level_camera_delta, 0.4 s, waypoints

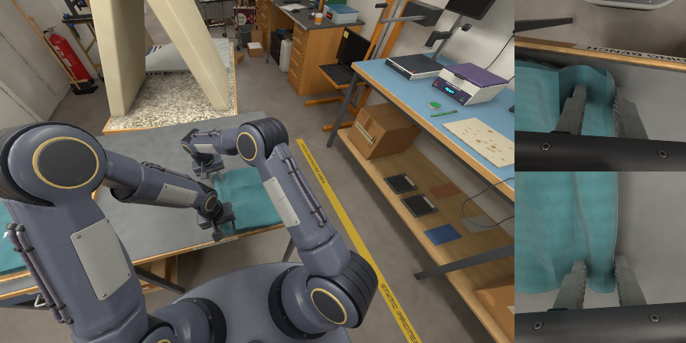R -173 672 485, 15 99 4, -95 15 -26, 28. L -115 673 275, 16 99 4, -95 16 -26, 28. Base. Head -15 52. Camera 1511, 0 79 61, 100 0 0

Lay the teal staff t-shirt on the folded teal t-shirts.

R504501501500500499492 L504501501500500500493 B500500500
